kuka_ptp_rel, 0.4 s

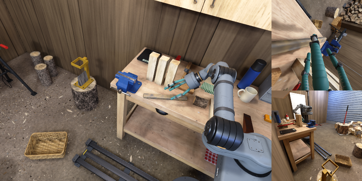R joints -13 93 75 53 19 88 56, 482 -355 955, 63 32 -71, -7 93 35, 80. Torso joints 864. Base. Camera 396 475 1753, 26 -65 -72, -88 -46 9

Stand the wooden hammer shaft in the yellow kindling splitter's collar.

PTP_REL {A1 0.13, A2 0.03, A3 1.77, A4 -2.26, A5 -0.39, A6 0.57, A7 0.05}
